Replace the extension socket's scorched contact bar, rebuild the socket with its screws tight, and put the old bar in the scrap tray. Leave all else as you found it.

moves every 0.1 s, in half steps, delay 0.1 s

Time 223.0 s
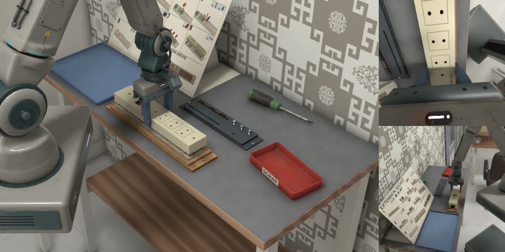C537 R480725565500600500425500434057e454586536

hold
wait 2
R500502500
R500504500
R500504500
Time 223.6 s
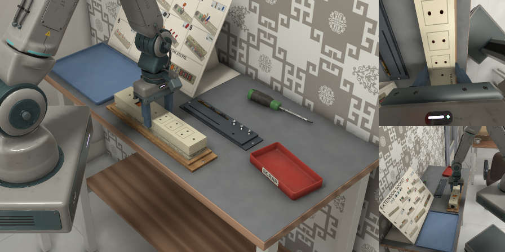C537 R480726565500600500425500434057e454587537

hold
hold
hold
R499502498501500502500
R499506498
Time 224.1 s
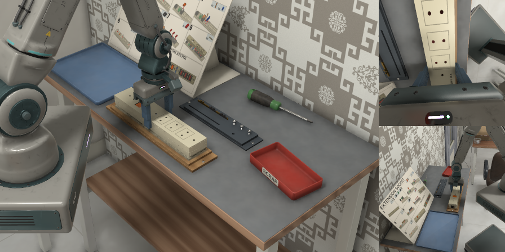C537 R480726565500600500425500434057e455587537

R502506499
R500506500
hold
hold
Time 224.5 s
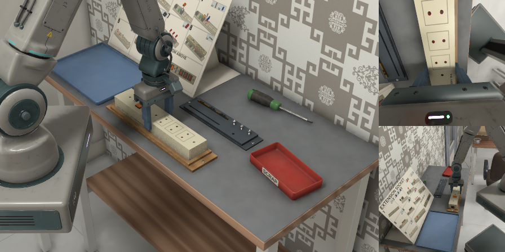C537 R480728565500600500425500434057e456588537

hold
R500500500500500500518
hold
hold
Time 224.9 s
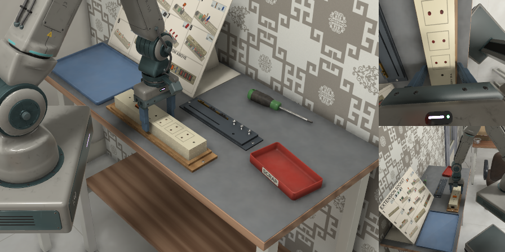C537 R480728565500600500425500434075e456588538

hold
R500492500
R500480500
R500470500
R499468498
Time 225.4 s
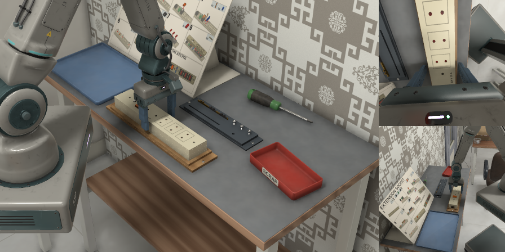C537 R480726565500600500425500434075e455587537

R499476498
hold
hold
hold
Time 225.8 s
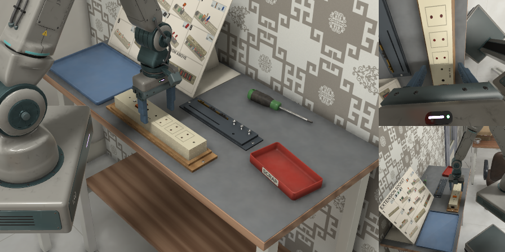C537 R480721565500600500425500434075e452584534

R500492500500500500460
R506484501500496500460
R528482502500476500460
R554484503500452500476
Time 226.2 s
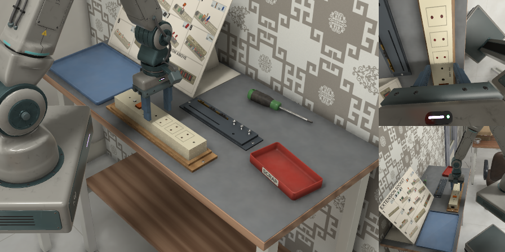C537 R480720565500600500425500434039e451583533

R579490508500430500500e555518471
R595496509500416500500
R602500509500408500500
R602500509500408500500
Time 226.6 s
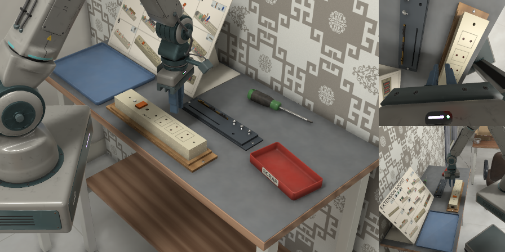C537 R495717566500600500462500407015e461587527

R599498508500408500500
R599502508500408500500
R596512508502412499500
R589526508502420499500
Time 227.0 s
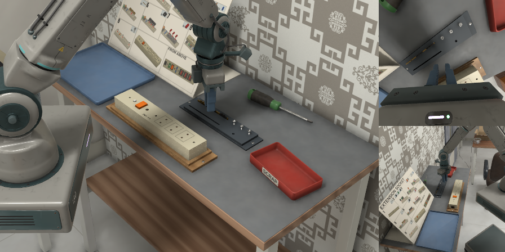C537 R516718567500600499528499404015e475596521

R561538506500444500500
R531544502500470500500
R508532501
R503518500
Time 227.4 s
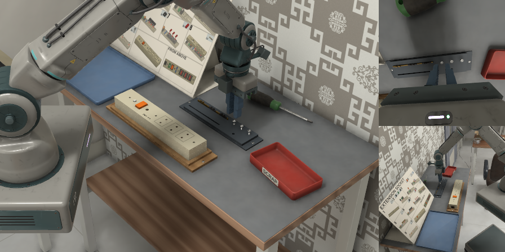C537 R530725568499600500565500424015e486607519

hold
R500504500500500500500
R499500498
hold
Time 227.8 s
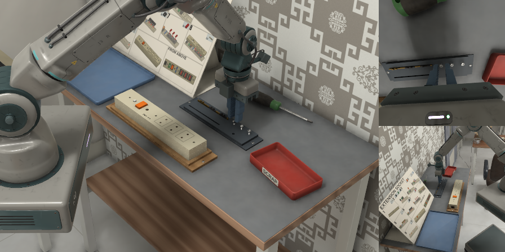C537 R530727568500600500565500424015e487608519

hold
hold
R498506501
R498512501
R498514501
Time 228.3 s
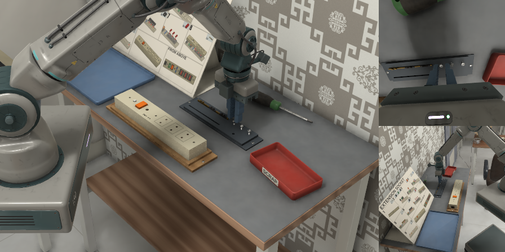C537 R530728568500600500565500424015e487609519

R500512500
R500506500
R500502500
hold
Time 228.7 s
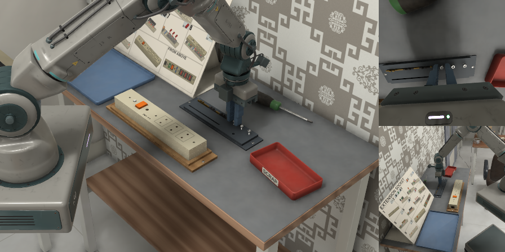C537 R530730568500600500565500424015e488610520

hold
R500500500500500500484
hold
hold
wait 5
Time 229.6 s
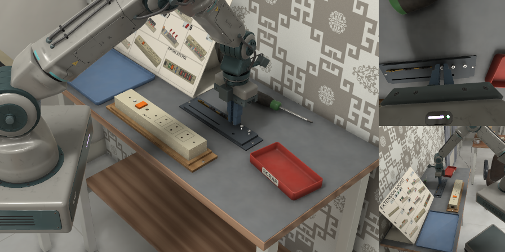C537 R530730568500600500565500424007e488610520

R500494500
R500482500
R496464501500494500500
R487444502500484500500e482468478
R466438507500460500500e477464475
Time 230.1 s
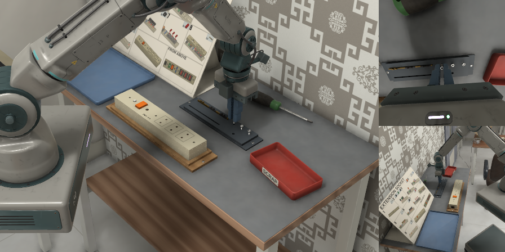C537 R529726568500600500567500425007e487608519

R442448514500426500500
R422468518498402501500
R415486521498392501500
R415498521500390500500
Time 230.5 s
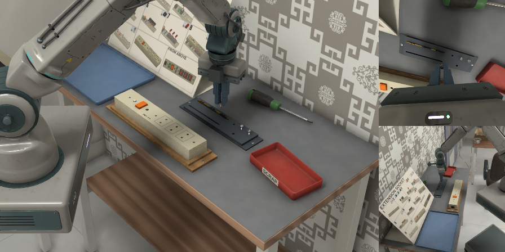C537 R519716571500600500593500464007e481600515

R415500521500390500500
R415500521498390501500e503500490
R413500520498390501500
R415502521500390503500
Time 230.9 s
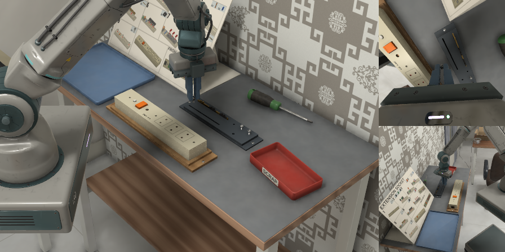C537 R501715576501600500591500542007e480599513

R413500522501390502500
R413500522500390500500
R415500521498390501500e511514512
R415502521498390501500e516522516
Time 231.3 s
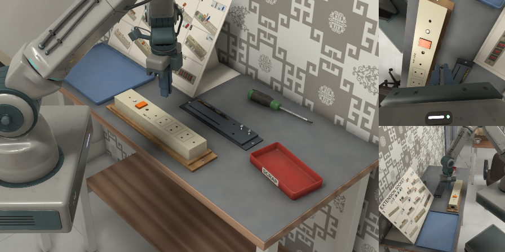C537 R480715582501600500524500597007e481600515

R415502521498392501500e515522521
R423500520500404500500
R440500516501422502500
R460504509500448503500
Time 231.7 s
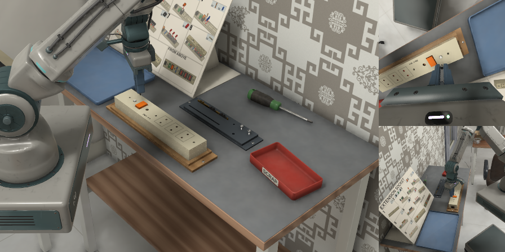C537 R465715586501600500459500591007e483604518

R482508503498476501500
R496510501500494500500
hold
hold
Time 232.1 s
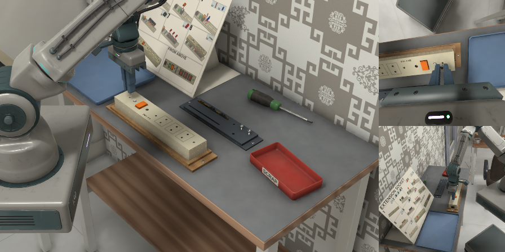C537 R460717588500600500438500578007e485606521

hold
hold
R498506501506500505500
R497510500514500512500
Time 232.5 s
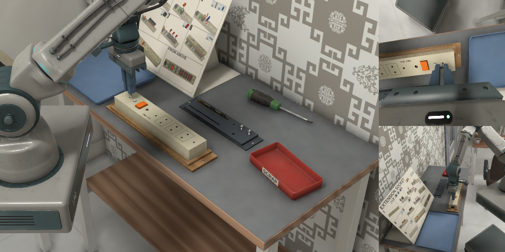C537 R460717588500600500438499579007e485606521

R499512498516500513500
R500510497515500511500
R500508500513500511500
R502508499513500511500
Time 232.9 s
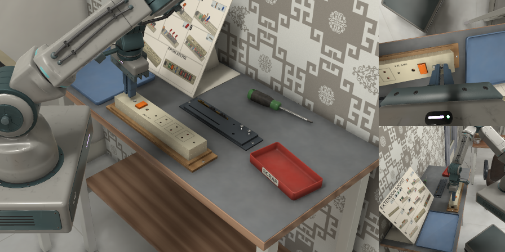C537 R460720587490599512439484578007e489610513

hold
R500502497
R500502500489500491500
R498502501478500483500
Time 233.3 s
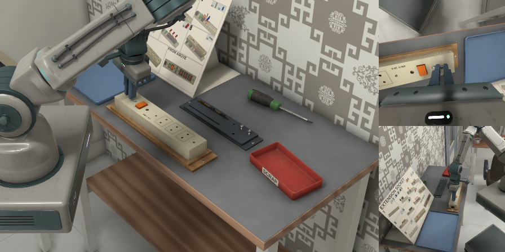C537 R460720587488598516440480577007e490611510

R498502501481500484500
hold
hold
hold
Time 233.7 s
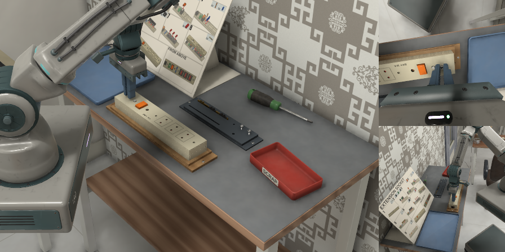C537 R459721588496600506438493578007e487608519

R500504500494500495500
R498508501489508491500
R498508501491548494500e483492534
R500504500496592498500e475480523
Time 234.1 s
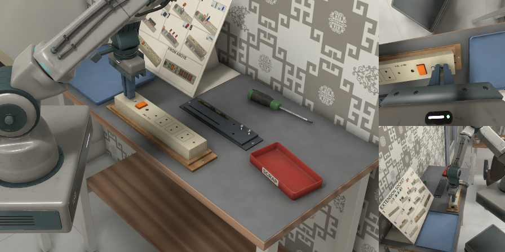C537 R459722588499600501443499582007e486608523

R500502500500614500500
R500502500500618500500
R500502503500618500500
R500502503502618499500
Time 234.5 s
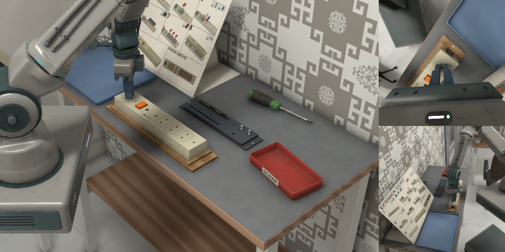C537 R459722588500600500530500595007e477600528

R500502503502620499500e462472522
R500502503502620499500
R501502502502618499500
R501502502502618499500
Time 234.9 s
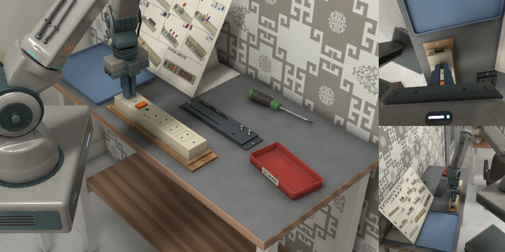C537 R459722588500600500592500540007e469595533

R501502502502618499500
R501502502502620499500
R501502502502620499500
R501502502502618499500
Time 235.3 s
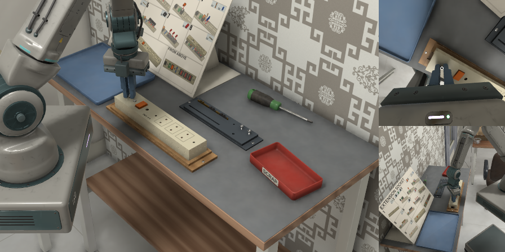C537 R460722588500600500590500456007e460590538

R501502502500618500500
R501502502500618500500
R501502502502618499500
R500502500502618499500e467492516
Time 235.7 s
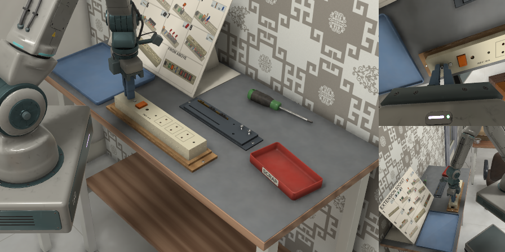C537 R460722588500600499537500407007e454588541

R500502500502620499500
R500502500500620500500
R498502501500618500500
R497502500500610500500
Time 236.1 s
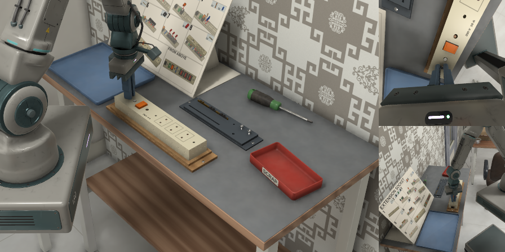C537 R460722588500600500453499412007e447587545

R497502500500570500500
R499502498500528500500
hold
hold
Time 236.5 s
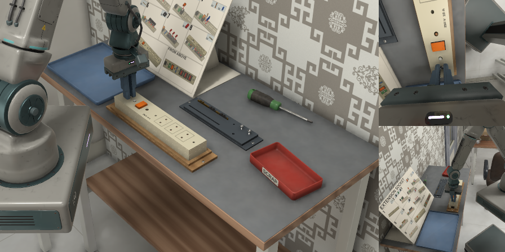C537 R460722588500600500421500439007e442586547

R500502500500498500510
R500502500500498500508
hold
R499500498
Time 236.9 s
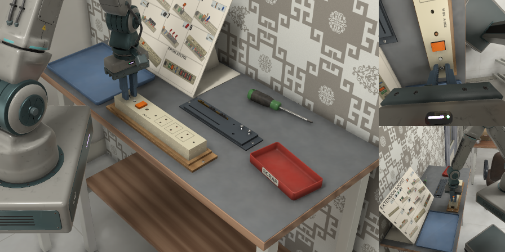C537 R460722588500600500421500439015e442587547

R499496498
R500488500
R504478499500496500500
R527478490500482500500
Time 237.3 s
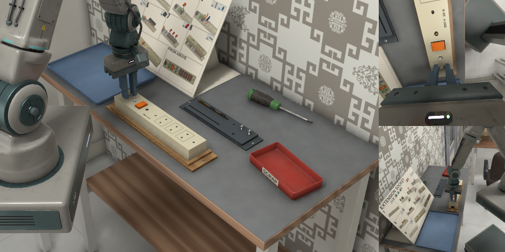C537 R460721588500600500421500438015e441586547

R558482481500464500500
R585490474500448500500
R598496469500440500500
R605500468500436500500
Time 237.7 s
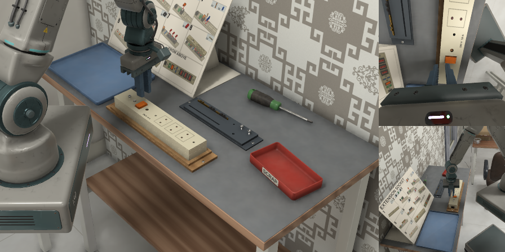C537 R473717584500600500442500419015e447585541

R606500466500434500500e575520454
R606500466500434500500
R606500466500434500500
R605500468500434500500
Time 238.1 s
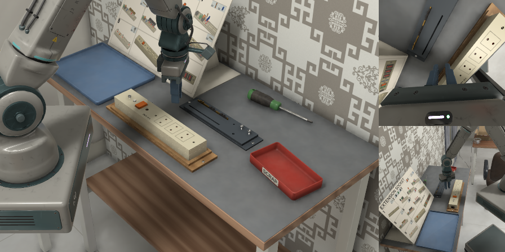C537 R495717576500600500485500401015e462589531

R605500468500434500500
R605500468500434500500
R605500468500434500500
R603510469500436500500
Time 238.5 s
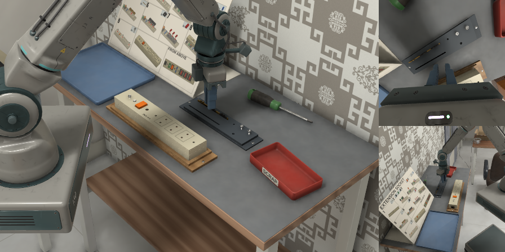C537 R517718569500600500532500405015e475595522

R594522470500440500500
R567538480502458499500
R536544489502476499500
R513534498
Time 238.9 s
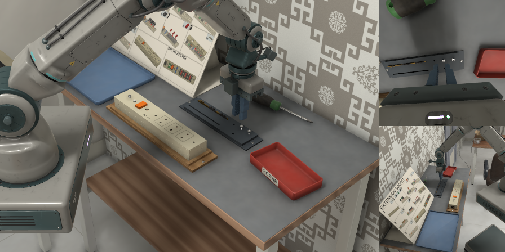C537 R534724563499600500565501424015e488608514

R504520499499498498500
hold
hold
hold
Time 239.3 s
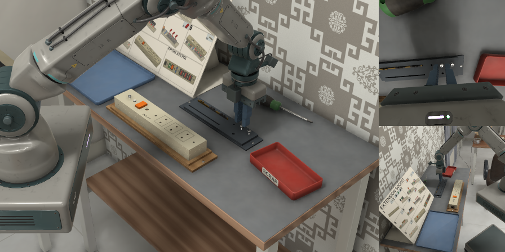C537 R534727563500600500566500425015e489609515

R499506498
R497514500
R497516500
R500512500
R500506500
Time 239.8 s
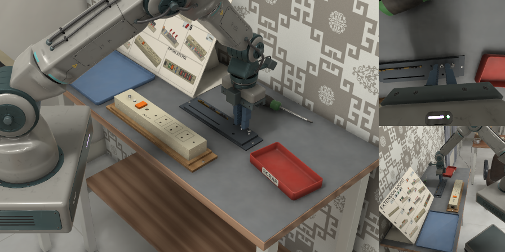C537 R534729563500600500566500425015e489610516

hold
hold
R500500500500500500484
hold
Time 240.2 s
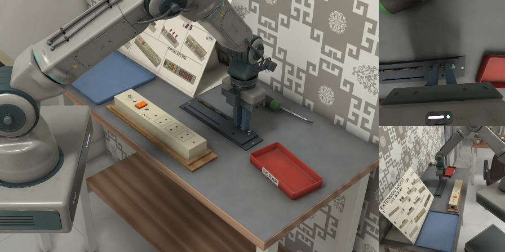C537 R534730563500600500566500425008e489611516

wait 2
R500498500
R500488500
R497474500500498500500e495488486
R490452500500486500500
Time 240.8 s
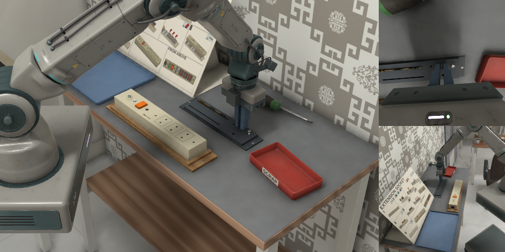C537 R534729563500600500566500425007e489610515

R479438498500468500500
R454442501500436500500
R433458503500406500500
R423478503498390501500
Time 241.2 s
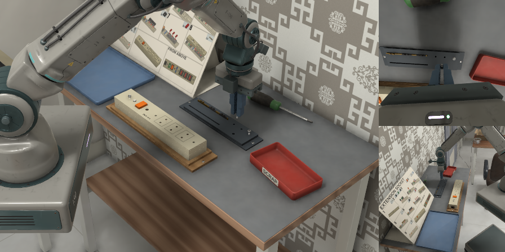C537 R529718563500600500582500443007e485603511

R422492501498386501500
R421500502498386501500e496494471
R422502504498388501500
R423502503500388503500
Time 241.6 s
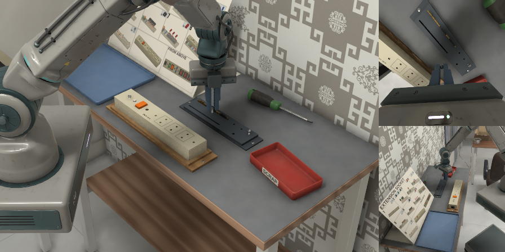C537 R513715564501600500598500520007e481599505

R423500503500386503500
R422500501501386502500
R421500502500386500500
R422502504498388501500e510510486
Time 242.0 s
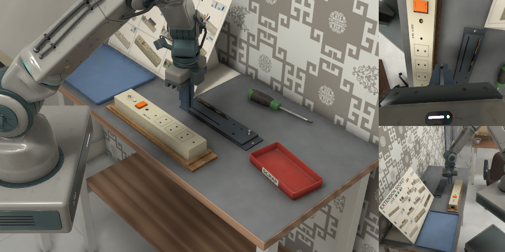C537 R495715565500600500543500590007e481598500

R426502503498392501500
R440502501498410501500
R452502502500432500500
R472506502501462502500
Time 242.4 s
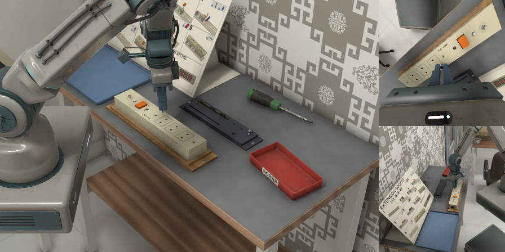C537 R482716566500600500479500598007e483600499

R490510500501486502500
hold
hold
hold
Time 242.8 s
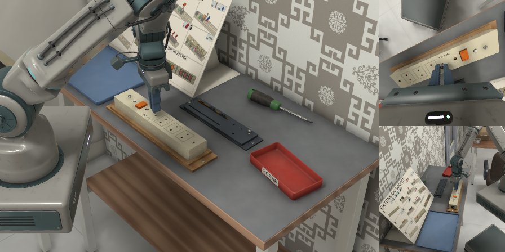C537 R478717566500600500463500593007e484601499

R501506502508500504500
R501514502516500508500
R502514499517500507500
R502510499516500506500
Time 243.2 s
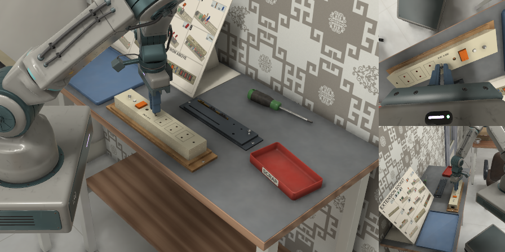C537 R478719567496600507463492592007e485604494

R502508499516500506500
R502508496515500507500
R502506496511500505500
R500502497501500502500
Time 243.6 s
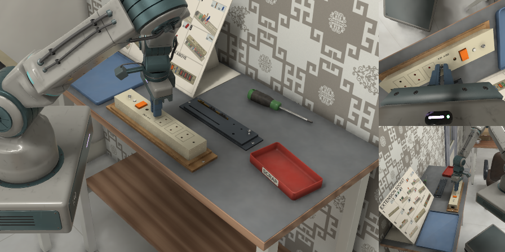C537 R478720566493598518463480591007e487606487

R498502501487500495500
R498502504475500489500
R500502503479500491500
hold
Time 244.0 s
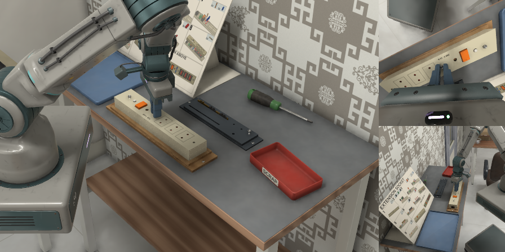C537 R478721567496599510463489592007e486605494

hold
R500498500
hold
R498502501496500498500
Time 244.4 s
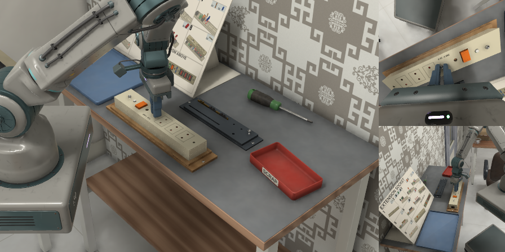C537 R478721567497600506463493593007e486604497

R498508501489500495500
R500508503488526494500e497496537
R501506502493570497500
R500506500499606498500
